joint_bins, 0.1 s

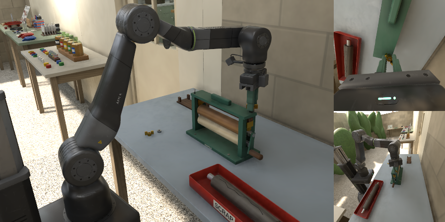R joints 17 37 58 0 85 61, 589 -228 197, 0 0 -100, 98 20 0, 16. Torso joints 343. Base. Camera -257 -797 619, 59 71 -40, 75 -66 -6

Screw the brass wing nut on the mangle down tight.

128 128 128 128 128 136 0 128 128 128 128
